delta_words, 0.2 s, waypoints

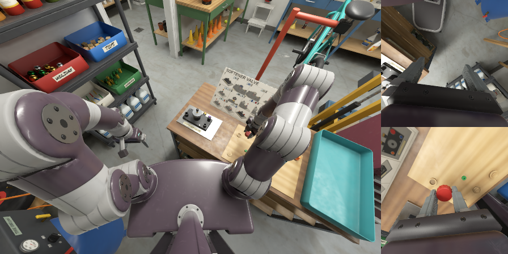R 363 730 351, 0 100 -1, 26 -1 -96, 37. L -257 575 221, 0 100 0, -100 0 -3, 94. Base. Camera 856, 0 88 48, 100 0 0

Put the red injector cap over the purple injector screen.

R left 54 up 5 away 36 ccw 14 tipleft 1 close 11 L right 0 tipaway 0 B500500500
